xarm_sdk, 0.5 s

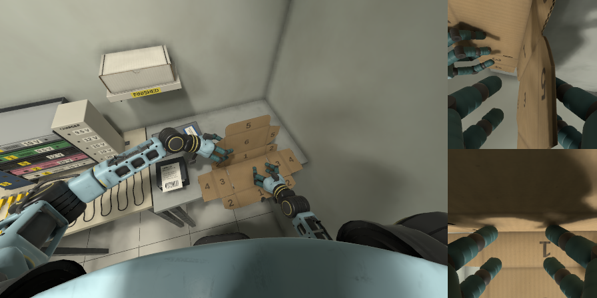R 400 -210 830, 85 20 -49, -22 97 0, 44, tips 18 -31 131, 19 30 131, -19 30 131, -19 -30 131. L 457 -51 945, 16 -76 -63, 93 33 -16, 38, tips 19 27 131, 19 -27 131, -19 -27 131, -19 27 131. Base. Head -7 57. Camera 117 -7 1481, 54 -6 -84, -12 -99 0
right.set_servo_cartesian([400.3, -209.7, 830.0, 179.6, 60.9, -167.4])
right.set_gripper_position(335)
right.move_thumb(18.4, -30.7, 130.8)
right.move_index(18.6, 29.5, 130.9)
right.move_middle(-18.6, 29.6, 131.3)
right.move_ring(-18.6, -29.6, 131.3)
left.set_servo_cartesian([457.5, -50.8, 944.5, -165.8, 49.8, 120.2])
left.set_gripper_position(291)
left.move_thumb(18.5, 27.1, 131.3)
left.move_index(18.6, -27.3, 131.2)
left.move_middle(-18.6, -27.1, 131.0)
left.move_ring(-18.6, 26.7, 131.1)
base.move(0.0, 0.0, 0.0)
head.move(-6.7, 57.4)

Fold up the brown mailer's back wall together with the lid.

right.set_servo_cartesian([400.5, -209.8, 818.8, 180.1, 60.0, -167.3])
right.set_gripper_position(337)
right.move_thumb(21.1, -27.9, 130.8)
right.move_index(18.6, 33.1, 133.1)
right.move_middle(-18.6, 29.7, 131.2)
right.move_ring(-18.6, -29.7, 131.2)
left.set_servo_cartesian([359.1, -68.4, 921.0, -206.0, 32.1, 81.6])
left.set_gripper_position(272)
left.move_thumb(18.4, 24.8, 130.4)
left.move_index(18.6, -27.4, 131.2)
left.move_middle(-18.6, -27.5, 131.7)
left.move_ring(-18.6, 26.4, 131.1)
base.move(-0.1, -0.1, 0.0)
